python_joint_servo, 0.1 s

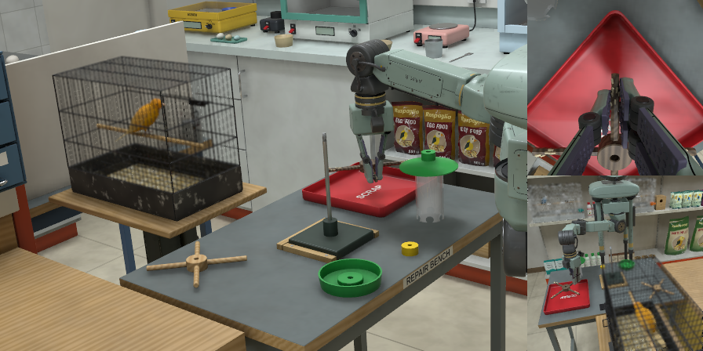R joints 60 101 -84 60 -83 100 -137, 786 -320 74, 0 0 -100, 67 74 0, 8. Torso joints 616. Base. Camera -331 1054 701, 69 -65 -33, -71 -70 -9
arm.servo_j([1.053, 1.768, -1.468, 1.046, -1.453, 1.752, -2.395])
arm.gripper.move(0.008)
torso.move(0.616)
base.move(0.000, 0.000, 0.000)

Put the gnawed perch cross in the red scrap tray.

arm.servo_j([1.065, 1.738, -1.483, 1.076, -1.467, 1.723, -2.382])
arm.gripper.move(0.000)
